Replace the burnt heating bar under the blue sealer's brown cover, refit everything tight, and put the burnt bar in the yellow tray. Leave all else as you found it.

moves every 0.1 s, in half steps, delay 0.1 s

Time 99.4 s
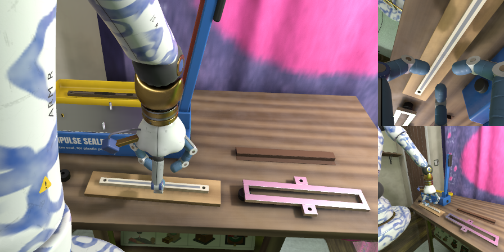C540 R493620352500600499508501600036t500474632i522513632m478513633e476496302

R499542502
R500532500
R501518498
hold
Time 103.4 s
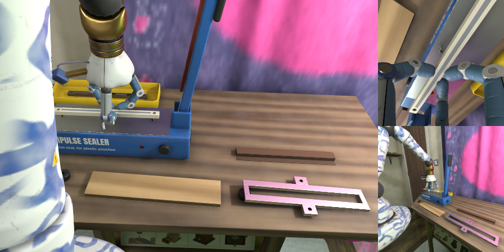C540 R466603384496600503505497600013t500482632i510508630m490508630e471499313

R499524513
hold
R501504498
hold
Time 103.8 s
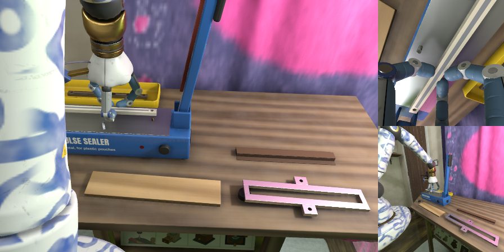C540 R465607387495600504505497600013t500482632i510508630m490508630e471501316

hold
R500508500
R500514500
R500518500
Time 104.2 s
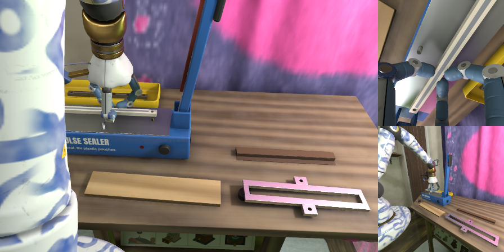C540 R465608387495600504505497600013t500482632i510508630m490508630e471501316

R502518501
hold
hold
hold
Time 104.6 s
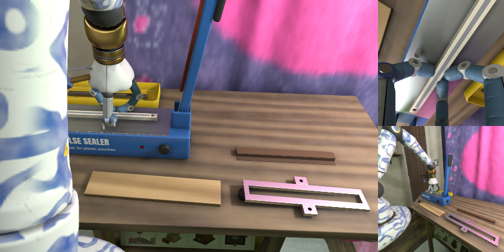C540 R465610387495600504505497600013t500482632i510508630m490508630e471501318

R498506499
R498510499
R500510500
hold
hold
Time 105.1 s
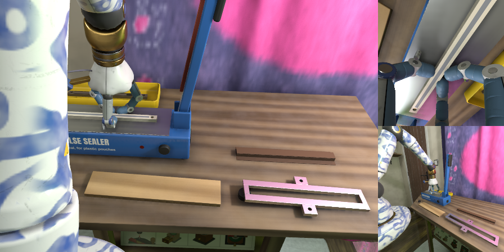C540 R465611387495600504505497600013t500482632i510508630m490508630e471502318

Rt500504498i499497498m502497498
Rt500501499i499499499m501499499
Rt500499500i501500500m499500500
Rt500499500i501501500m499501500
Rt500498500i502501500m498501500
Rt500497500i503501500m497501500
Rt500496500i503502500m496501500
hold
